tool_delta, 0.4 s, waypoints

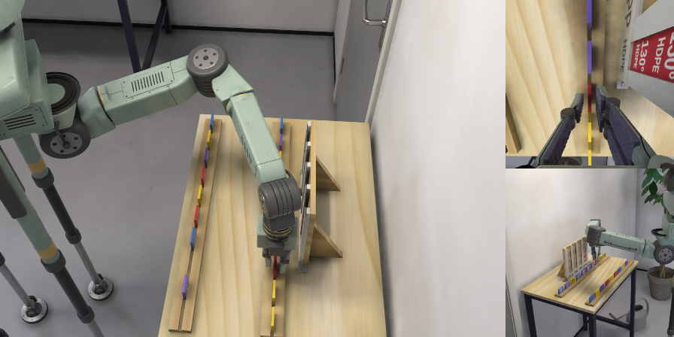R 51 1098 610, 0 100 0, 100 0 -7, 20. Base. Camera 1156, 0 78 63, 100 0 0

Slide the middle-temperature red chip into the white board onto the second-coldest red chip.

R499500506 B500500500
